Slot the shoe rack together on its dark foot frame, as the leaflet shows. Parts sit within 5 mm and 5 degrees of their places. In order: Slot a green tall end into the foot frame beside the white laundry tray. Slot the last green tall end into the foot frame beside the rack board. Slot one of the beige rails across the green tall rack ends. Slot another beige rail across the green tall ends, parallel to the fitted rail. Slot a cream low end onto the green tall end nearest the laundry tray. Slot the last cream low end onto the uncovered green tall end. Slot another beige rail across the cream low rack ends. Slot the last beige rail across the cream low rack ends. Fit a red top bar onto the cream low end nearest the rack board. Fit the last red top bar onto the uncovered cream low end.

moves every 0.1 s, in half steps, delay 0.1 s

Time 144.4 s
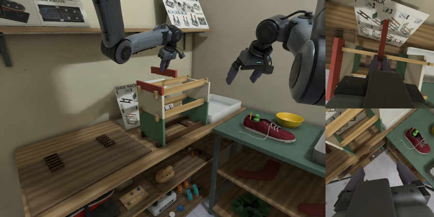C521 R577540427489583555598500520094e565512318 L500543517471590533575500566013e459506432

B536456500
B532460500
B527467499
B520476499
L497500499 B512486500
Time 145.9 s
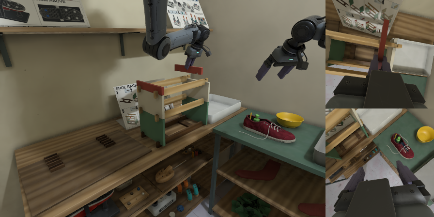C521 R610540440489583555598500520094e597512331 L536543532471590533575500566013e493505447

L553514533
L545526528
L525530516
L511524507
L503514503
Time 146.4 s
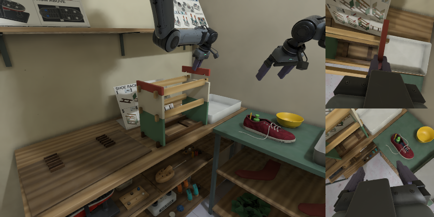C521 R610540440489583555598500520094e597512331 L548548540471590533575500566013e503498456

L503506501500498500500
hold
L500500500500500500500
hold
hold
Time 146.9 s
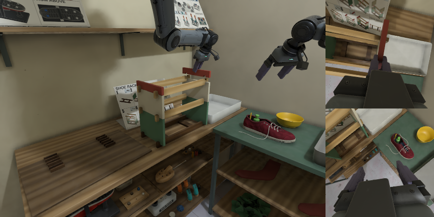C521 R610540440489583555598500520094e597512331 L548550540471590533575500566013e504497456

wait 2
L499500498
hold
L497498499
hold
L500500500
hold
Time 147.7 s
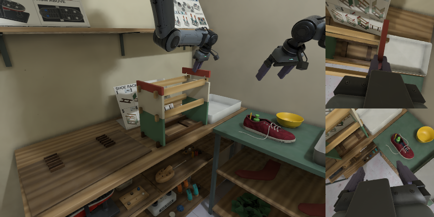C521 R610540440489583555598500520094e597512331 L548550540471590533575500566013e503498456

L502502499
L500510500
L500518500
L500522500500502500500
L502522499
L500522500
